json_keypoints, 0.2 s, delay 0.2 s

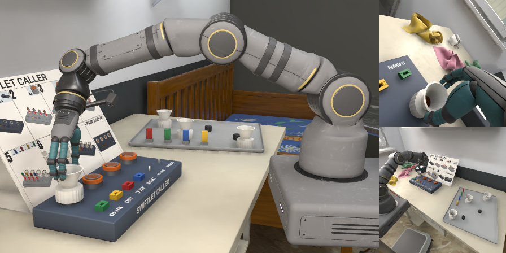R 599 89 111, 1 0 -100, 8 100 0, 60, tips 13 3 104, 20 76 105, 6 74 105. Base. Camera 315 853 395, 5 -97 -24, -100 -6 1
{"arm": {"points": [598.0, 89.0, 231.2, 596.2, 48.8, 111.3, 602.6, 128.3, 111.1], "thumb": [12.7, 2.7, 104.1], "index": [19.8, 75.7, 105.2], "middle": [5.6, 74.5, 105.2]}, "base": [0.0, 0.0, 0.000]}

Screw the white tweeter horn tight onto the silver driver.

{"arm": {"points": [597.2, 86.4, 230.0, 600.8, 50.7, 109.9, 594.2, 122.5, 110.0], "thumb": [12.7, 4.7, 104.1], "index": [19.8, 68.1, 104.9], "middle": [4.5, 72.3, 105.3]}, "base": [0.1, 0.0, 0.000]}
